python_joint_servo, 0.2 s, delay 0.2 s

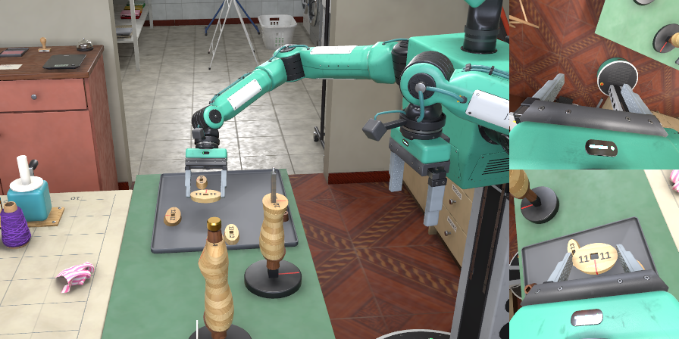R joints 76 53 -91 88 113 -49 -54, 664 -236 939, 18 61 -77, 96 -28 0, 82. L joints 150 75 -127 117 112 -103 40, 431 416 1228, 0 0 -100, 0 -100 0, 110. Torso joints 687. Base. Camera 907 1199 1714, -23 -87 -44, -97 26 -1
right.servo_j([1.325, 0.924, -1.587, 1.529, 1.979, -0.852, -0.935])
right.gripper.move(0.082)
left.servo_j([2.623, 1.306, -2.215, 2.043, 1.963, -1.800, 0.697])
left.gripper.move(0.110)
torso.move(0.687)
base.move(0.000, 0.000, 0.000)

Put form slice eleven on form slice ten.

right.servo_j([1.560, 0.867, -1.744, 1.800, 1.497, -0.697, 0.039])
right.gripper.move(0.064)
left.servo_j([2.622, 1.307, -2.216, 2.043, 1.961, -1.798, 0.697])
